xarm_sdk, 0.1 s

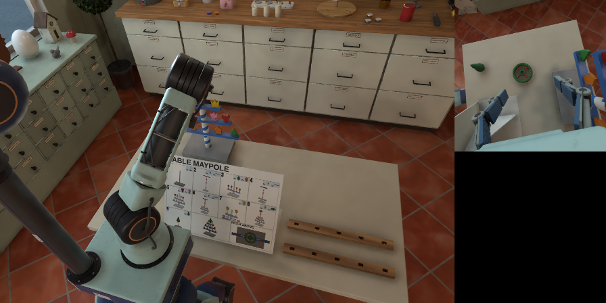R 484 123 185, -3 36 -93, 100 8 0, 114. Base. Camera -293 -397 1065, 64 25 -72, 29 -95 -8
arm.set_servo_cartesian([484.3, 123.0, 184.6, 179.8, -21.1, 94.9])
arm.set_gripper_position(699)
base.move(0.0, 0.0, 0.0)

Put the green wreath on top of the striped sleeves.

arm.set_servo_cartesian([471.9, 142.5, 146.3, 179.7, -19.3, 103.9])
base.move(0.0, 0.1, 0.0)
